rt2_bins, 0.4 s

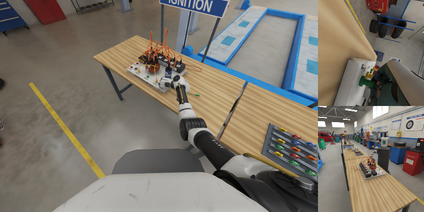R 708 -53 56, 88 6 -48, -7 100 0, 0, tips 13 43 102, 19 53 111, 7 45 62, -10 43 56, -22 42 51. Base. Head -1 55. Camera 74 -3 664, 55 -1 -83, -2 -100 0

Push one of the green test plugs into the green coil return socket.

0 128 130 134 128 128 128 218 127 111 134 125 150 135 128 127 136 128 127 134 129 126 133 128 128 128 128 128
